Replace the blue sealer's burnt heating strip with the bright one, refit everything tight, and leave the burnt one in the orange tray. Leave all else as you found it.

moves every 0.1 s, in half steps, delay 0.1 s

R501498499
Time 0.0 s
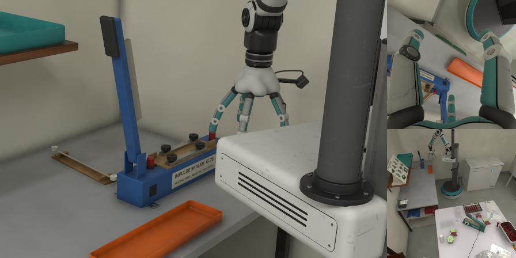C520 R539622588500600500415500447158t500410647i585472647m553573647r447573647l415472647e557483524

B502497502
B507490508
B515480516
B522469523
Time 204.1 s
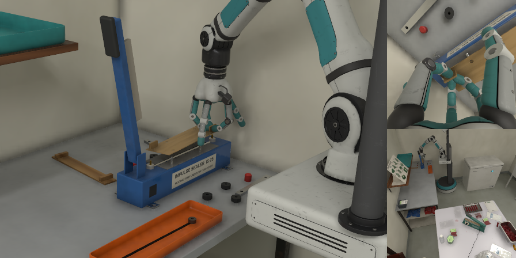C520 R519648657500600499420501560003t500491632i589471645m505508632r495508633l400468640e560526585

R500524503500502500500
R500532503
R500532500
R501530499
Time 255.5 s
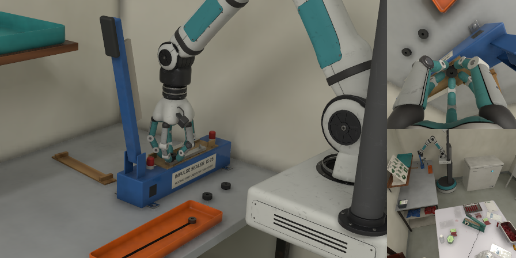C520 R493653624500600500417500556030t500477645i522492646m514518645r487519645l478493646e550523572

R503498500500396500500t500498501m501502501
R501498499500394500500l499499500
R501498499500394500500
R503498500500394500500l501500500
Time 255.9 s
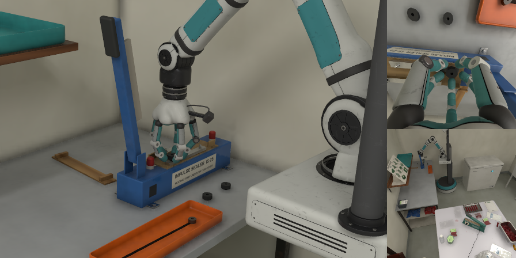C520 R493653624500600500402500481034t500475646i524492647m515520646r485520646l476492647e550523572

R503498500500394500500t500503500i496501500m498497500r502497500l504501500
R503498500500396500500t500507500i495501500m496495500r504495500l507503500
R503498500500396500500t500510500m496494500r504494500l505502500
R501498501501394501500t500505500i495502500m497496500l505502500
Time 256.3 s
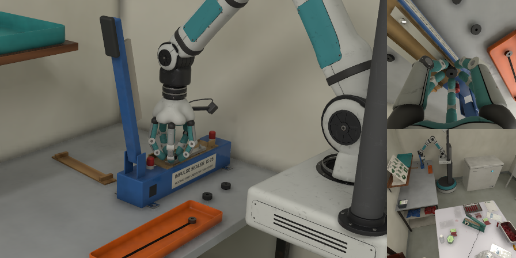C520 R493653624500600500443500418030t500477646i522493647m514519647r487519646l479493647e550523572

R503498500501408501500t500504500i495502500m497496500r503496500l501500500
R503498500500480500500t500502499i499501499m499499499r502499499l502501499
R503500500500560500500t500506497i494502496m496494496r505494496l507502496
R503500500500598500500t500510495i489504493m493489493r509489493l513504493
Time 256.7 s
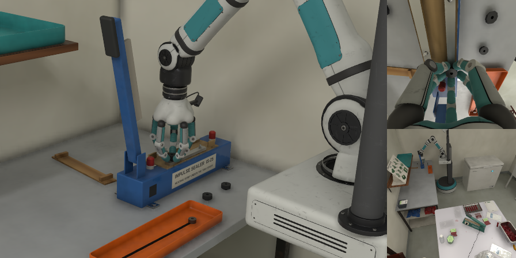C520 R493653624500600500492500400022t500482647i518494647m511515647r488516647l481494647e550523572

R503498500500606500500t500511494i486505492m490487491r509487491l515504491
R503498500500606500500
R503498500500606500500l514503493
R503498500500606500500i488506493m490489492
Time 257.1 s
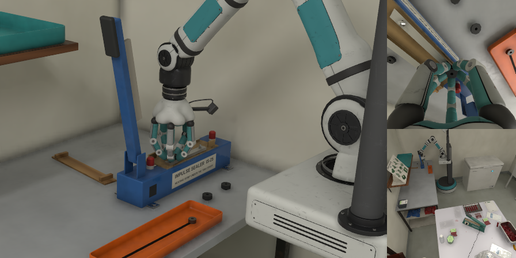C520 R493653624500600500426501432019t500483646i517493646m511514646r489515646l483495646e550523572

R501496499499606501500
R501496499499606501500
R503498500500606500500
R503498500500606500500
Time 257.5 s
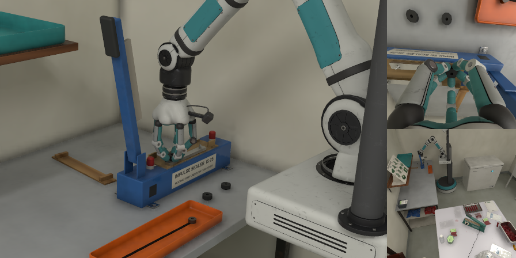C520 R494653624500600500400500504019t500483646i517493646m511514646r489514646l483495646e550523572

R501496501500604500500
R501496501500606500500
R501498501500606500500t500507496i492504495m494492495r506492495l509502495
R501498501501606501500t500502499i498501499m498498499r501498499l502500499
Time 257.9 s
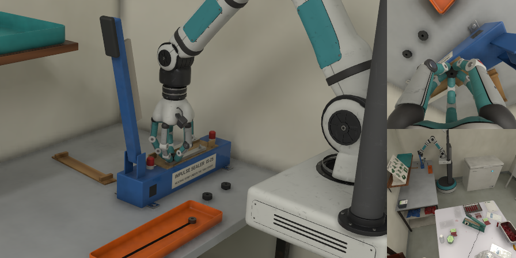C520 R494653624501600500432501573019t500483646i517493646m511514646r489514646l483495646e550523573

R501496501501600501500t500499500i501500500m500501500r500501500l499500500
R503498500500566500500m500501500r499501500
R503498500500526500500i501500500m500501500
Rt500500499m500501500r499501500l500500499
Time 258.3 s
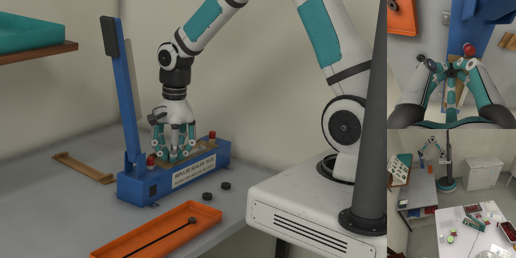C520 R493653624500600500491500600022t500481647i519492646m512515647r488516646l481495647e550523572

Rt500497500i503500500m502504500r498503500l497498500
Rt500492500i507499500m503506500r497505500l493497500
R503498500500474500500i506499500m503505500
R503498500500432500500t500496500i503499500l496499500
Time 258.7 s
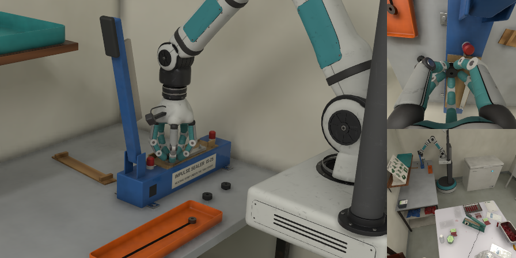C520 R493653624500600500493500600029t500478647i522492646m514518646r487518646l479493646e550523572

R503498500500402500500i501500500
R503498500500394500500
R503498500500394500500
R503500500500396500500
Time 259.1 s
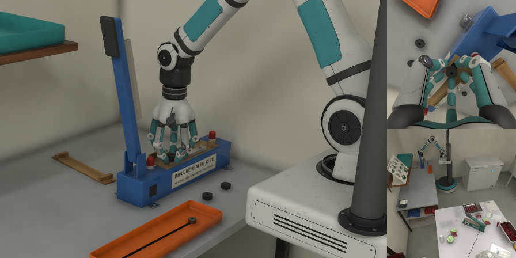C520 R494653624500600500437500577036t500474647i525492646m515521647r485521646l475492646e550523572

R503500500500396500500
R503498500500394500500
R501498499500394500500
R501498499500394500500
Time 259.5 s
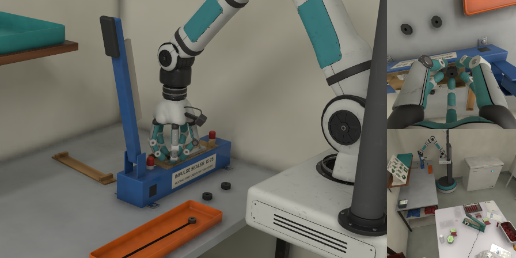C520 R494653624500600500401500511036t500474647i525492646m516521647r485521646l475492646e550523572

R503498500500394500500
R501498501500394500500t500503500i499501500m499498500r501499500l502500500
R503498500500396500500t500506500i495502500m497496500r503496500l505501500
R503498500500396500500t500507500i492503500m495493500r505493500l508502500
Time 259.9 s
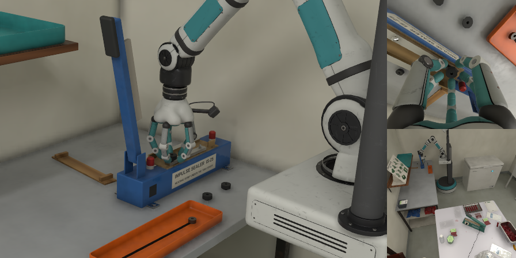C520 R493653624500600500422500437035t500474647i525492646m515521647r485521646l475492646e550523572

R503498500500394500500i493502500m497496500r503496500l505501500
R503498500500394500500t500505500m497496500r503496500l505502500
R503498500500442500500t500501499i499500499m499499499r501498499l501501499
R503498500500524500500t500505497i494502496m496494496r504494496l507503496
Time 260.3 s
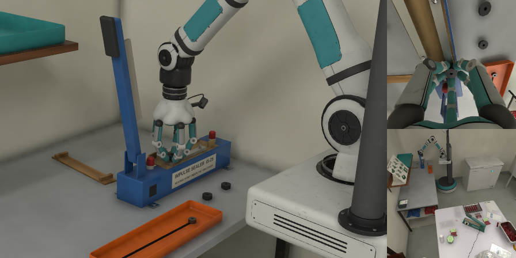C520 R494653624500600500489500401023t500481647i518494647m512516647r488516647l481493647e550523572

R501500499501584501500t500508495i488504493m492489493r508490493l512505493
R503498500501604501500t500511495i487504493m491488492r509487492l515505492
R503496500500606500500l513505492
R501496501500606500500
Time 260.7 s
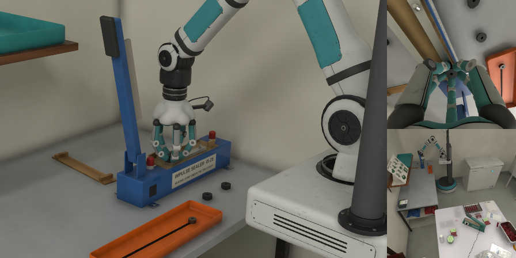C520 R494653624500600500449500414020t500482646i516495645m511514646r490515646l483494646e550523572

R501496501500606500500m490489492
R503496500500606500500
R503496500499604501500
R501496501499604501500
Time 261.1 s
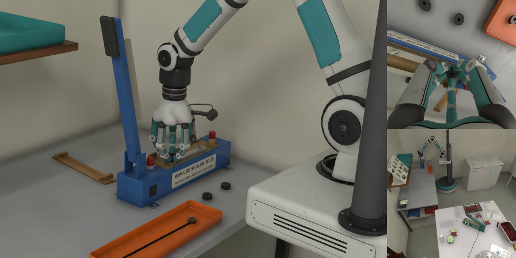C520 R493653624501600500403501475020t500483646i516495645m512514646r490515646l483494645e550523572

R501496501500606500500
R503496500500606500500t500507496i491503495m492492494r505491494l510504495
R503496500500606500500t500502498i497501498m497497498r502497498l503501498
R501496501500606500500t500499500i501500500m500501500r500501500l499500500
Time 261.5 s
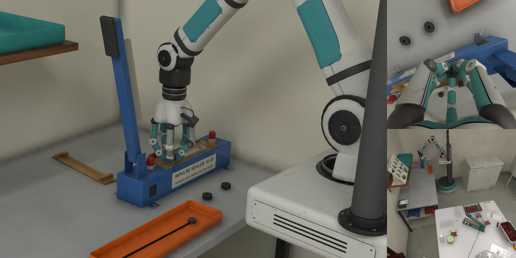C520 R493653624500600500413500550020t500482646i517495645m512514646r490515646l483494646e550523572

R501498501500606500500
R503498500501606501500m500501500r499501500
R503498500500566500500t500499500i501500500m500501500l499500500
R503498500500484500500t500497500i503499500m502502500r498502500l497499500
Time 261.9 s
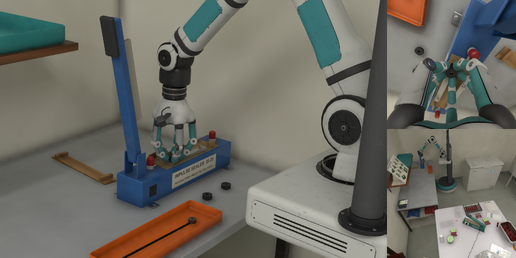C520 R493653624500600500474500597023t500480647i518494646m513516646r490516646l481494646e550523572

R503498500500422500500t500493500i506498500m503505500r496504500l494498500
R503498500500398500500
R503498500500394500500t500497499m501503500
R503498500500394500500t500499500l498500501
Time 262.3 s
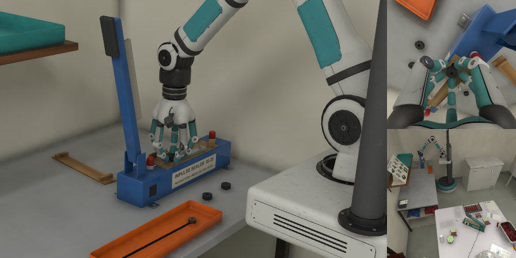C520 R493653624500600500440500580033t500475647i523492646m515519646r486519646l477492646e550523572

R503498500500394500500i501500501r499501500
R503498500500394500500
R503500500500394500500
R503498500500394500500
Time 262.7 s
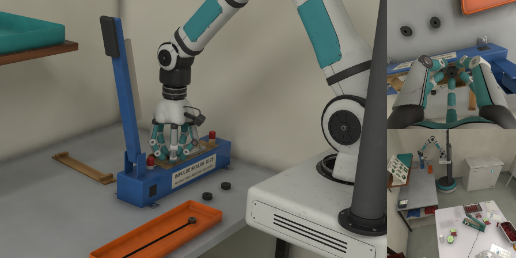C520 R493653624500600500401500514036t500473647i525492647m515521646r485521646l475492647e550523572

R503498500500396500500
R501498499500396500500
R501498499500394500500
R503498500500394500500t500501500i499500500l501500500
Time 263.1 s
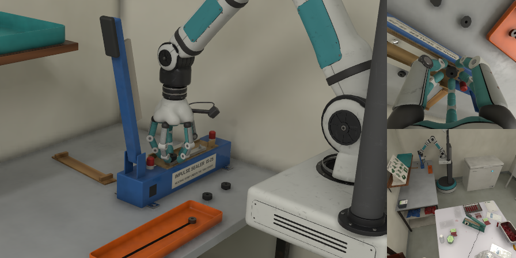C520 R493653624500600500419500441036t500473647i525492647m515521646r485521646l475492647e550523572

R501498501500394500500t500504500i496501500m498497500r502497500l504501500
R503498500500394500500t500508500i493502500m496495500r504494500l507502500
R503498500500410500500t500505500i495502500m496494500r506492500l505502500
R503498500500452500500t500506500i494502500m497496500r503496500l506502500
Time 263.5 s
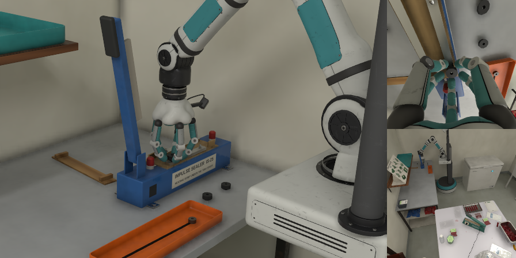C520 R493653624500600500485500401030t500477647i522493647m514519647r486519647l478493647e550523572

R503498500500486500500t500505500i495502500m497496500r503496500l505502500
Rt500504498i495501497m498497498r503496497l505501497
R503500500t500506496i492503495m495493495r506492495l509503495
R503500500499516501500t500507495i490503493m494491493r507490493l510503493
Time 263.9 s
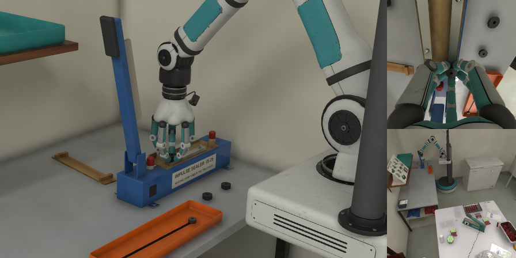C520 R493653624501600500507500400022t500481648i517494647m511515647r489516648l482494648e550523572

R503498500501556501500i491503495m494492495r506491494
R503498500501590501500m495493495
R501496501500604500500t500507496i492504495m494493495r506490494
R501496501500606500500t500509496i490505494m493491494r507489493l512503494
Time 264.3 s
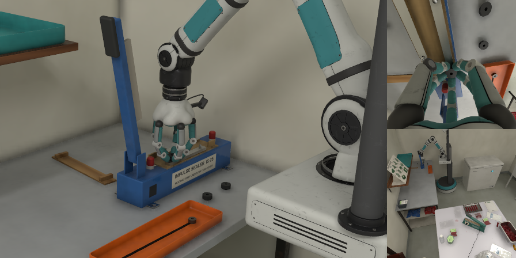C520 R493653624500600501471501404020t500482646i516494646m511514646r490515646l482495646e550523572

R501496501500606500500t500510495i488506493m492490493r507487492l513503493
R503496500500606500500m491490493
R503496500500606500500l513503493
R503496500500606500500
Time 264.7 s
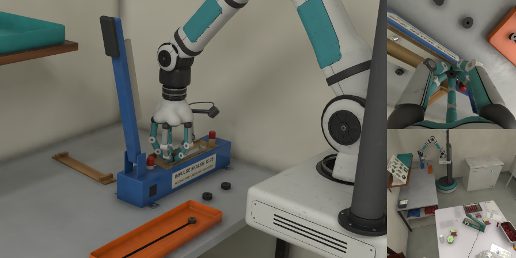C520 R493653624501600500412501453020t500482646i516494646m511514646r490515646l483495646e550523572

R501496501499606501500
R501496501501606501500
R503496500501606501500t500508495i490505494m493491494r506488493l511503494
R503496500500604500500t500503499i496502498m497496498r503495498l505501498
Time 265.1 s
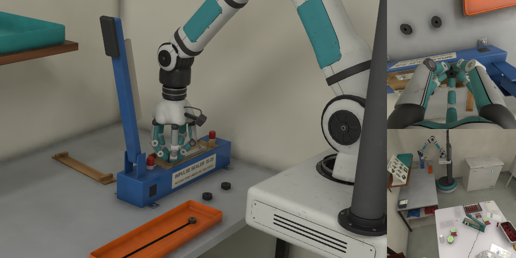C520 R493653624500600500404500529020t500482646i516494646m510514646r490515646l483495646e550523572

R504496501499604501500t500499500i501500500m500501500r500501500l499500500
R504496501500606500500
R503498500500606500500m500501500r499501500
R503498500500580500500t500499499i500501499l499499499
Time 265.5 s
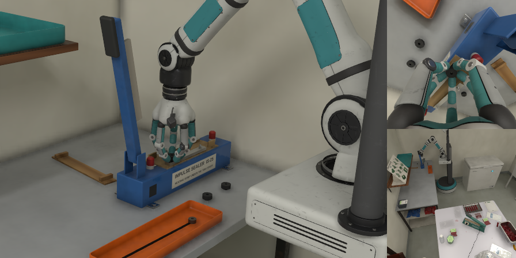C520 R494653624500600500452500588023t500480646i518493647m512515646r490517647l482495646e550523572

R501498501500502500500t500498500i502500500m501502500r498501500l498499500
R503498500500430500500t500495500i505499499m503505499r497503499l494497500
R503500500500400500500t500495501i506499500m503505500r497504500
R503498500500394500500r497503500
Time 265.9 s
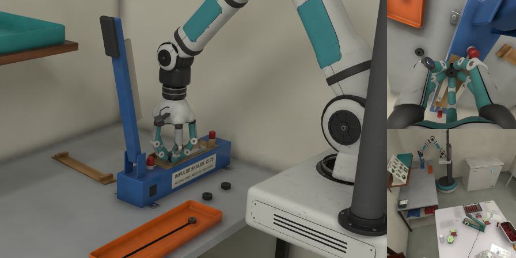C520 R493653624501600500460500592027t500478646i520493646m513517646r488518646l479494646e550523572

R503498500500394500500t500498500i502500501l498499501
R503498500500394500500
R503498500500394500500
R501498499500394500500
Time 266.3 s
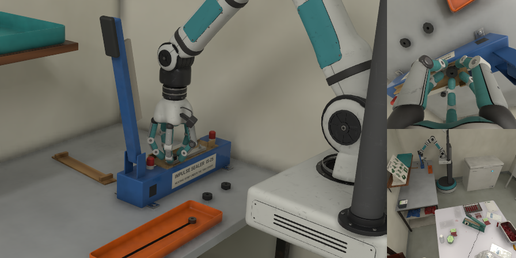C520 R494653624500600500407500537035t500475646i525492647m515521646r485521646l475492647e550523572

R501498499500396500500
R503500500500396500500
R503498500500394500500i499500500l501500500
R503498500500394500500t500503501i496501500m498498501r502497501l504501500
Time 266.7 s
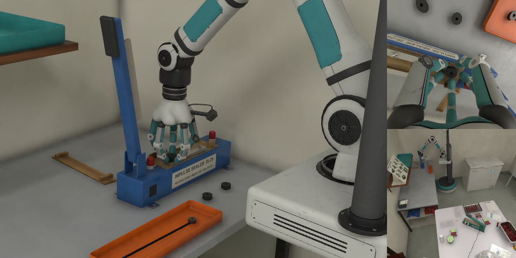C520 R493653624500600500408500461035t500474646i524492647m515521646r485521646l475492647e550523572

R503498500500394500500t500507501i495502500m496495501r504494501l508502500
R501498501500394500500t500508500i495502500m494492500r504494500l505502500
R501498501500394500500i495502500m497495500r504495500l505502500
R503498500500414500500t500504499i495502499m497496499r503496499l505502499
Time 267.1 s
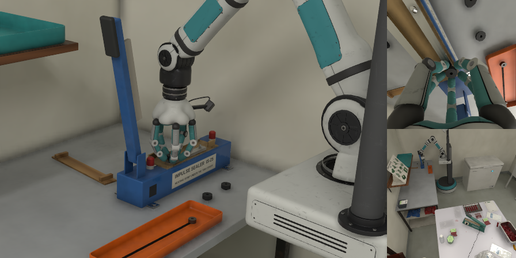C520 R493653624500600500462500407025t500480647i520494647m512517647r488517647l480493647e550523572

R503498500500490500500t500504498i496501498m498495497r504495497l505502498
R503500500500566500500t500508496i491503495m495490494r507491494l510503495
R503500500500600500500t500509495i491503494m495490493r507490493l510503494
R503498500500606500500t500509495i490504494m493489493r506489493l511502493
